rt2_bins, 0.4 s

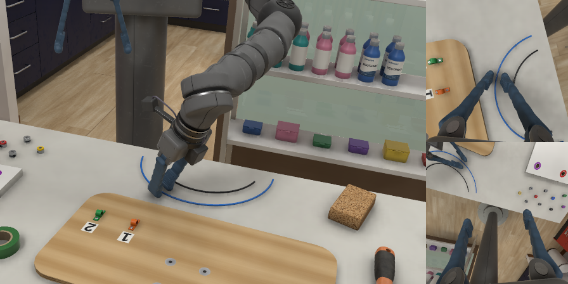R 399 -115 243, 0 0 -100, 6 -100 0, 124. L 585 23 17, -27 -26 -93, -68 73 0, 18. Camera 1412 -58 583, -86 18 -48, 16 98 9

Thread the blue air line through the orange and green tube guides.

0 128 128 128 128 128 128 0 128 128 128 128 128 128 255
